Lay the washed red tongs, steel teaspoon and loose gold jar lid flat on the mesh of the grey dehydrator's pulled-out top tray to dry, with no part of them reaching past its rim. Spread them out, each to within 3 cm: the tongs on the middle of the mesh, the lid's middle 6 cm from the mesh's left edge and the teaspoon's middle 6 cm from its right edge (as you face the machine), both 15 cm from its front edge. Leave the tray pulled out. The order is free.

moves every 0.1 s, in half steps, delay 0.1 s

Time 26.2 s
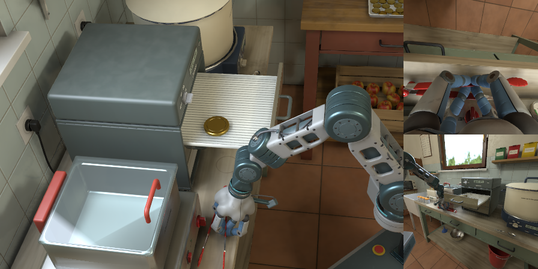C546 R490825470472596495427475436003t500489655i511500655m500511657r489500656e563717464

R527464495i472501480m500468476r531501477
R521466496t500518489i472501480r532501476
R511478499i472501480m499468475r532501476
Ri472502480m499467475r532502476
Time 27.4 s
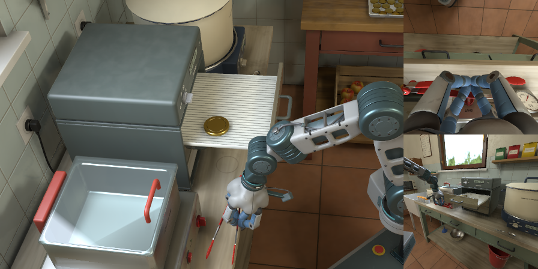C546 R499806463475597504419482444003t500489655i511500655m500511657r489500656e580710456

R537410466510524493500i473503481m498467475r532503476
R540406473511524495500i473503481m498467475r532503476
R540408482510524497500i473503481m498467474r532503475
R538410496506524499500i473503481m498467474r532503475
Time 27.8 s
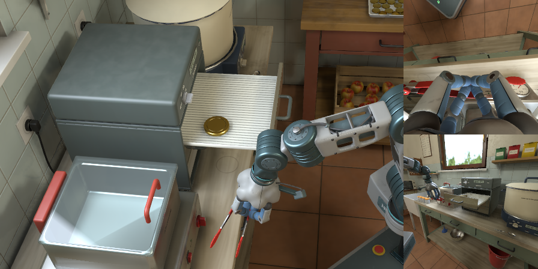C546 R508786458480597515410488458003t500489655i511500655m500511657r489500656e590708451

R538416512502520499500i473503481m498467474r532503475
R530428532500516500500i473503481m498467474r532503475
R521440550499514498500i473503481m498467474r532503475
R511452571498512496500i473504481m498467474r532503475e493500508
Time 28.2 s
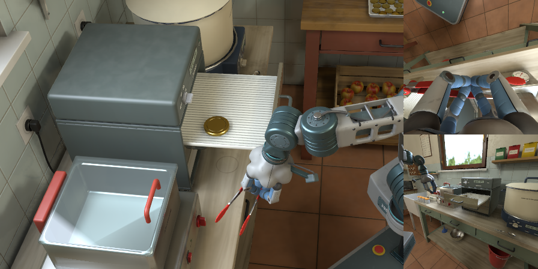C546 R514770464482597517406488469003t500489655i511500655m500511657r489500656e596707452

R501464587496510497500i473504481m498467474r533503475e482502513
R495474597496506497500t499517490i473504482m498467474r533504475
R487480603498506496500t499517490i473504482m498467474r533504475
R484488606498506496500t499517490i474504482m498467474r533504475
